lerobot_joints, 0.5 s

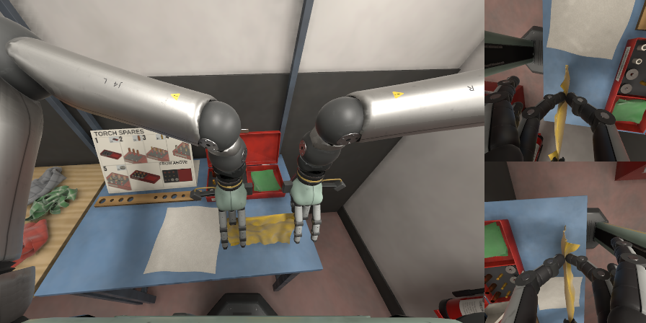R joints 126 37 -116 134 -69 23 -1, 370 -161 223, -9 -1 -100, -99 -8 9, 0, tips 0 -9 145, 23 78 145, 0 8 147, -23 77 146. L joints 119 17 -104 126 -67 23 24, 356 28 223, -8 0 -100, 99 9 -8, 0, tips 0 9 145, 23 -78 145, 0 -6 147, -23 -78 145. Torso joints 791. Base. Head 0 45. Camera 137 -1 670, 70 0 -71, 0 -100 0
{"right_j1.pos": 126.2, "right_j2.pos": 37.2, "right_j3.pos": -116.0, "right_j4.pos": 133.8, "right_j5.pos": -68.6, "right_j6.pos": 23.5, "right_j7.pos": -1.3, "right_grip.pos": 0, "right_thumb_x.pos": 0.0, "right_thumb_y.pos": -9.3, "right_thumb_z.pos": 144.9, "right_index_x.pos": 23.0, "right_index_y.pos": 77.7, "right_index_z.pos": 145.4, "right_middle_x.pos": 0.0, "right_middle_y.pos": 7.8, "right_middle_z.pos": 146.9, "right_ring_x.pos": -23.0, "right_ring_y.pos": 77.5, "right_ring_z.pos": 145.5, "left_j1.pos": 118.9, "left_j2.pos": 16.9, "left_j3.pos": -104.5, "left_j4.pos": 125.6, "left_j5.pos": -67.3, "left_j6.pos": 23.4, "left_j7.pos": 24.5, "left_grip.pos": 0, "left_thumb_x.pos": 0.0, "left_thumb_y.pos": 9.2, "left_thumb_z.pos": 144.7, "left_index_x.pos": 23.0, "left_index_y.pos": -77.6, "left_index_z.pos": 145.0, "left_middle_x.pos": 0.0, "left_middle_y.pos": -6.4, "left_middle_z.pos": 147.3, "left_ring_x.pos": -23.0, "left_ring_y.pos": -77.6, "left_ring_z.pos": 144.8, "t1.pos": 790.7, "forward.pos": 0.0, "left.pos": 0.0, "turn_left.pos": 0.0, "pan.pos": 0.0, "tilt.pos": 45.0}

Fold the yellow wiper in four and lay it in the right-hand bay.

{"right_j1.pos": 122.0, "right_j2.pos": 34.5, "right_j3.pos": -118.6, "right_j4.pos": 127.2, "right_j5.pos": -68.1, "right_j6.pos": 20.9, "right_j7.pos": -5.9, "right_grip.pos": 0, "right_thumb_x.pos": 0.0, "right_thumb_y.pos": 0.6, "right_thumb_z.pos": 140.0, "right_index_x.pos": 23.0, "right_index_y.pos": 77.4, "right_index_z.pos": 145.5, "right_middle_x.pos": 0.0, "right_middle_y.pos": -8.1, "right_middle_z.pos": 139.7, "right_ring_x.pos": -23.0, "right_ring_y.pos": 78.1, "right_ring_z.pos": 145.1, "left_j1.pos": 116.5, "left_j2.pos": 16.3, "left_j3.pos": -109.2, "left_j4.pos": 120.5, "left_j5.pos": -66.0, "left_j6.pos": 21.4, "left_j7.pos": 18.7, "left_grip.pos": 0, "left_thumb_x.pos": 0.0, "left_thumb_y.pos": -0.5, "left_thumb_z.pos": 140.4, "left_index_x.pos": 23.0, "left_index_y.pos": -78.3, "left_index_z.pos": 144.8, "left_middle_x.pos": 0.0, "left_middle_y.pos": 10.5, "left_middle_z.pos": 139.1, "left_ring_x.pos": -23.0, "left_ring_y.pos": -77.7, "left_ring_z.pos": 144.8, "t1.pos": 790.8, "forward.pos": -0.1, "left.pos": 0.0, "turn_left.pos": 0.0, "pan.pos": 0.0, "tilt.pos": 45.0}
